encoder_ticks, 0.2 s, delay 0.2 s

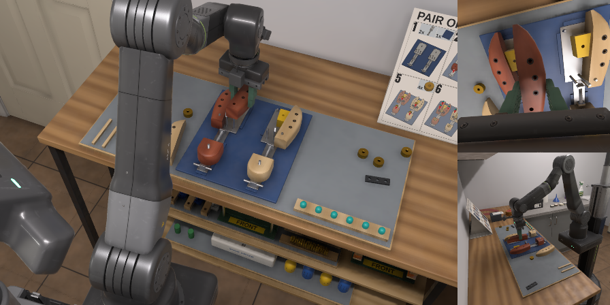R joints 0 37 80 0 64 12, 576 -67 108, 0 0 -100, -22 -98 0, 37. Torso joints 453. Base. Camera -282 -285 993, 60 18 -78, 28 -96 0
2051,2465,2958,2051,2771,2188,37,453,0,0,2048

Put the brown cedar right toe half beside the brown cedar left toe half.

2050,2477,2969,2051,2747,2189,0,453,0,0,2048
